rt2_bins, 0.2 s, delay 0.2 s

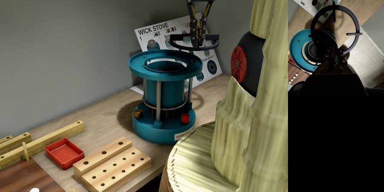R 364 -344 295, 0 -1 -100, -77 -64 1, 5. Camera -80 435 564, 57 -68 -46, -77 -64 -1

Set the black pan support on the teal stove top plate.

0 132 162 124 128 128 128 254
